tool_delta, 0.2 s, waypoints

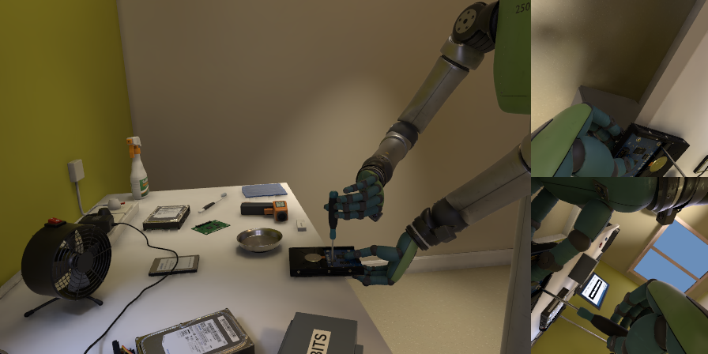R 129 236 673, -90 9 -43, 43 -1 -90, 13, tips 13 30 126, 21 58 124, 4 58 124, -12 66 122, -27 70 109. L 166 369 704, -96 6 29, -1 -98 18, 10, tips 16 -31 126, 22 -57 124, 4 -54 121, -12 -53 120, -28 -62 109. Camera 373, -1 24 97, 100 4 0

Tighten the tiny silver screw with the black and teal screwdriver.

R503496499512500501487t504529490i499488495m501488494r500500501l500500500 L500498500500500500490t499478493i499509497m501505497r500500500l500499500
